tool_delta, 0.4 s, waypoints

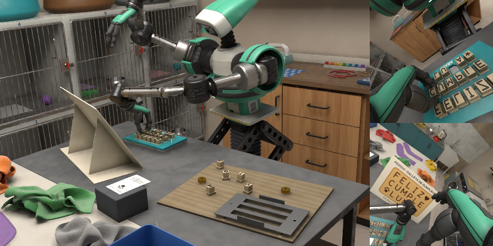R -255 242 1794, 0 100 0, -83 0 -56, 96, tips 15 -12 123, 21 106 124, 4 106 125, -13 107 122, -28 104 102. L -214 624 1805, 2 100 2, -64 3 -77, 16, tips 15 -31 124, 24 -62 126, 7 -62 125, -10 -43 56, -22 -42 51. Base. Camera 667, -2 32 95, 100 6 0

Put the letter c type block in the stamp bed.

R500500500 L500501499500500501507t500504500i500496500m500496500r500500500l500500500 B500500500
